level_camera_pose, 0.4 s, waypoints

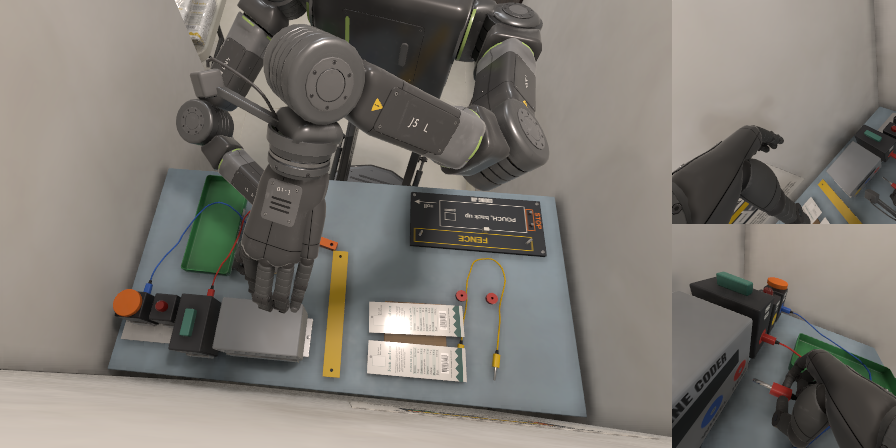R -212 920 257, -5 94 -34, -99 0 14, 3, tips 18 34 106, 18 58 108, 7 45 62, -10 42 56, -22 41 51. L -72 445 153, 0 100 0, 34 0 94, 96, tips 15 12 123, 21 -106 124, 4 -106 125, -13 -107 122, -28 -104 102. Base. Camera 971, -1 92 39, 100 1 0
R447730314495594466401500514003t500500500i500500500m500500500r500500500l500500500 L482611288500600500534500594096t500500500i500500500m500500500r500500500l500500500 B500500500

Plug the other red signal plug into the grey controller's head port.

R444732311495594466401500514000t500509496i502491494l501499501
